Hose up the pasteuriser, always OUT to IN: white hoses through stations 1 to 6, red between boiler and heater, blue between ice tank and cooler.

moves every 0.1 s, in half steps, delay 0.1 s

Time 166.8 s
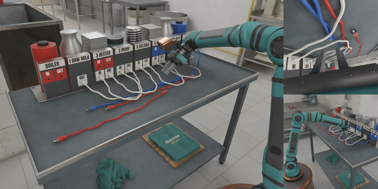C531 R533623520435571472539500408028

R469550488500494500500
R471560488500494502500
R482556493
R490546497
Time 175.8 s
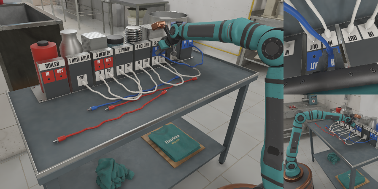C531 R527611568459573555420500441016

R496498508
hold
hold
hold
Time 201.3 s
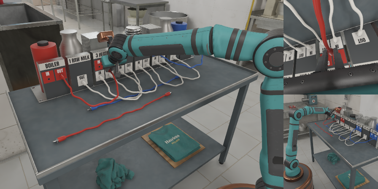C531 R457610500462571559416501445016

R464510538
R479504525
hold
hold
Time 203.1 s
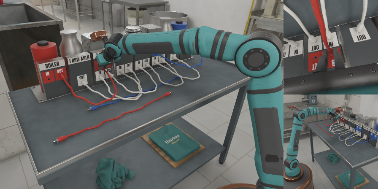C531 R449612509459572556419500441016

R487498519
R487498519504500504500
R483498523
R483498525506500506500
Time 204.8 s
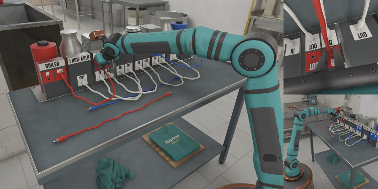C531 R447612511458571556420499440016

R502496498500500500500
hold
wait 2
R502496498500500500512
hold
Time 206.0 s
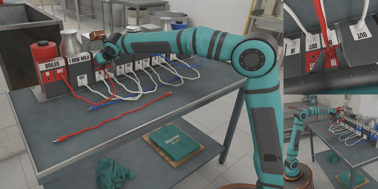C531 R448611510458571556419499441028

R572456462500518500500
R596462459500532500500
R610472458500544500500
R616484458502554500500
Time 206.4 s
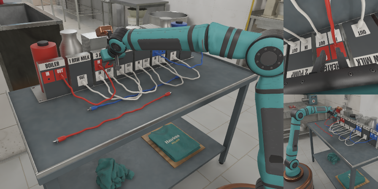C531 R461604503466572561412499452028

R618494459502558498500
R616502464502558498500
R614508468500558498500
R611514470500560498500
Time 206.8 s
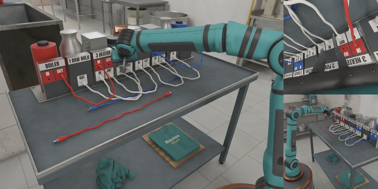C531 R481603497487571569401499483028

R606516468500560498500
R605520470500560498500
R605524472500560498500
R607528474500560498500
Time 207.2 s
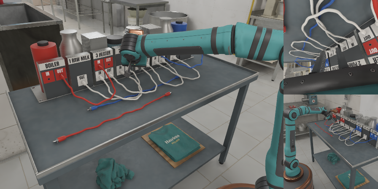C531 R499607492512571569402499518028

R605532474500560498500
R605536474500560498500
R601540476500558498500
R595544481500554498500
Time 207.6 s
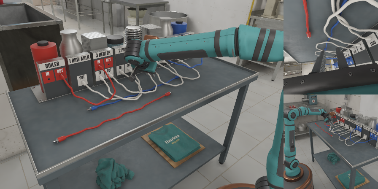C531 R517613488536571561414499551028

R583544485498550498500
R564542490498542498500
R542534494498534498500
R522522497
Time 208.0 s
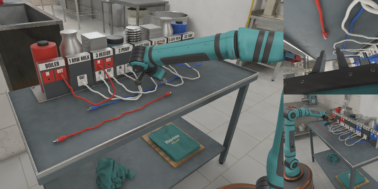C531 R530620485551571548432499573028

hold
hold
hold
hold
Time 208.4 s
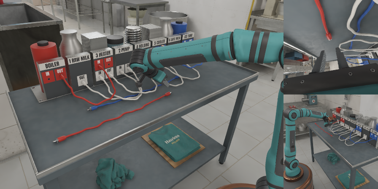C531 R532623485555571545437500577028

hold
R504500500
R510512505
R519526511
R525544517500498500500
R527554519
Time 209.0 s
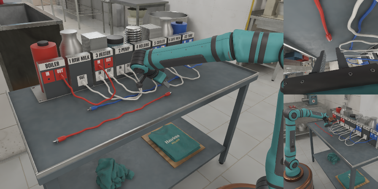C531 R534626487555571545437500577028

R523560515
R517556511502498500500
R510546505
R506534502
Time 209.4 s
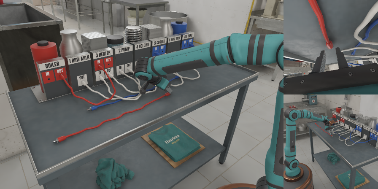C531 R537636489554570546436500576028

R504520500
hold
hold
R502500498500500502472
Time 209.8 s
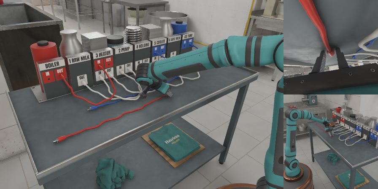C531 R537640490554570546435500576028

hold
hold
hold
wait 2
R496480500
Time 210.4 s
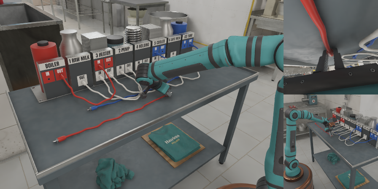C531 R538640489554570546436500576016

R488460501500498500500
R472434502500488500500
R456420502500476500500
R434414508500460500500
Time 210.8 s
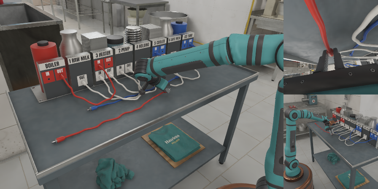C531 R533631490551570549431500572016

R420416510500450500500
R409424515500444502500
R405434517500440502500
R405446519500440502500
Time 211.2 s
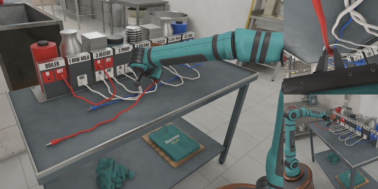C531 R518618492534571562412501547016

R403456519500438502500
R403464521500440502500
R405470525500438502500
R405476527500440502500
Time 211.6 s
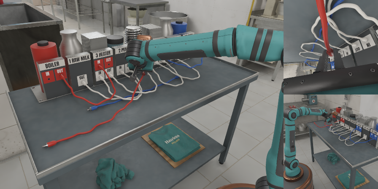C531 R501611496510571570401501513016

R407480529500438502500
R405488529500438502500
R406492533500438504500
R404500537500440504500
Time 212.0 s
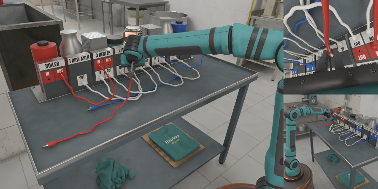C531 R484609502484571568403501476016

R406506543500442502500
R414510547500446502500
R425514548500454502500
R442512545500470502500
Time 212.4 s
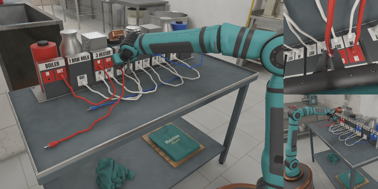C531 R468611509463572559416501446016

R458510538
R477506525
hold
hold
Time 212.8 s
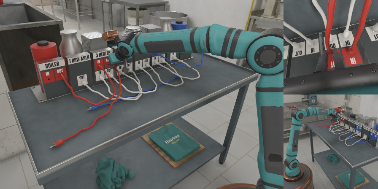C531 R462613515459571557419500441016

hold
R502498498
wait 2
R496496502500498502500
R492496506
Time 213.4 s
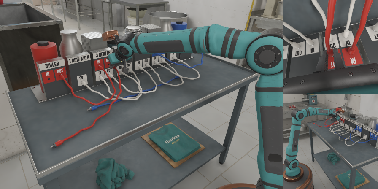C531 R462613515459571557419500441016

R491496511
R491496513
R491496513
R493496510
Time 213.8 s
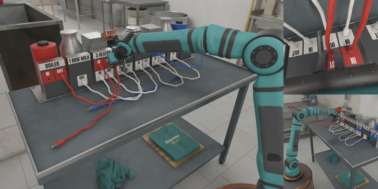C531 R460613517458571557420500441016

R493496510
R493496512
R489496517
R487498519502500502500
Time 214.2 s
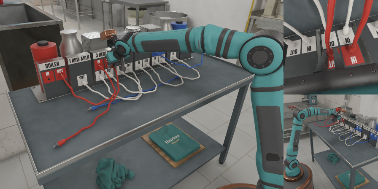C531 R459613519458571556420500441016

R487498521504500504500
R485498521
R483498525506500506500
R483498525
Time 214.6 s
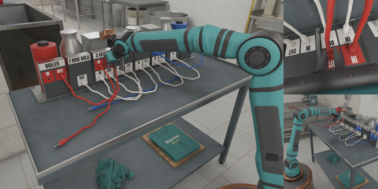C531 R458613520459571556419500441016

hold
R489498517
R496498506504498504500
R506496496500498502500
R508496494
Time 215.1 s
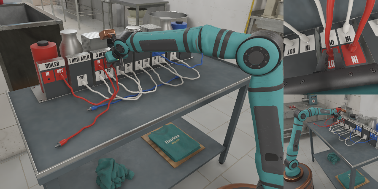C531 R458613520458571556420500441016

R508496494500500500500
hold
hold
hold
R504494498500500500500 B500500500
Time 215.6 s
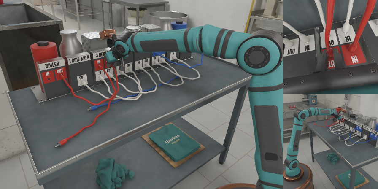C531 R458613520457571557420499440016

hold
hold
hold
R502496498
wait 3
R502496498500500500512
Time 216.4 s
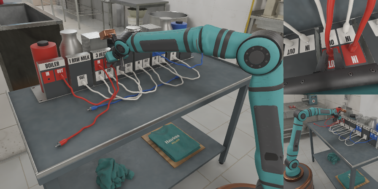C531 R458613520457571557420499440016

hold
hold
hold
R504494496
R507478486
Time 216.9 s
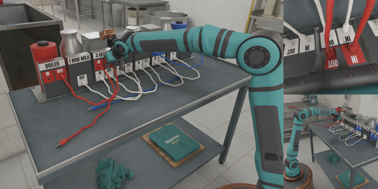C531 R458613520457571556420499440028

R508462467
R507450442500496500500
R501452418500490500500
R494462394500474500500
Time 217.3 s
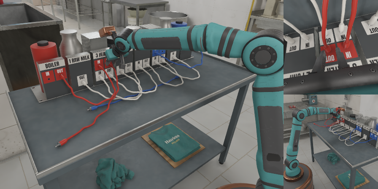C531 R458606512456571556421499439028

R489474378500460500500
R483482367500448500500
R479488365500444500500
R475492365498440500500
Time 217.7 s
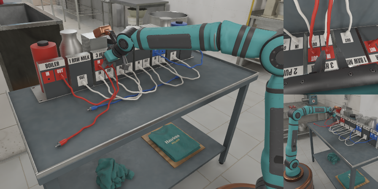C531 R455603490444571542440500420028

R473494367498440500500
R473496369498438500500
R471496371498438502500
R471496373498438502500
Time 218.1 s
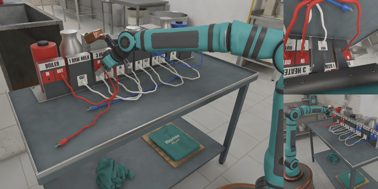C531 R450602467433571520473500404028

R469498378498438502500
R469498378498438500500
R469498380498436500500
R467498380498436500500
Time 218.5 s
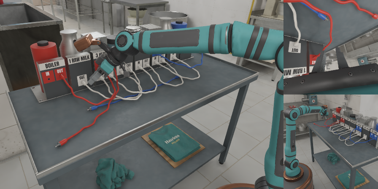C531 R445603446430571494509500400028

R467502380498436502500
R467518382498438502500
R467534382498440500500
R466554386498440500500
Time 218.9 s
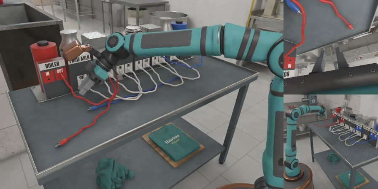C531 R439605426437571469545500410028

R468564392498442500500
R468566400498444500500
R471558411498448500500
R476552429498456500500
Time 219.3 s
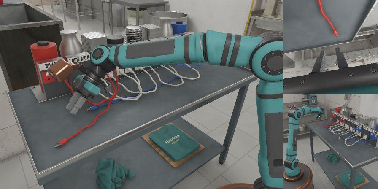C531 R433617408451571450571500430028

R481544449498468500500
R490528470498482500500
R497512486500492500500
hold
